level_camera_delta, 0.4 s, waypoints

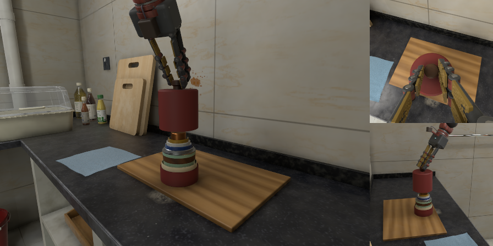R -21 -10 564, 26 80 54, 91 -1 -42, 30. Camera 281, 0 19 98, 100 1 0

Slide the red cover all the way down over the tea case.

R499550490499500500492
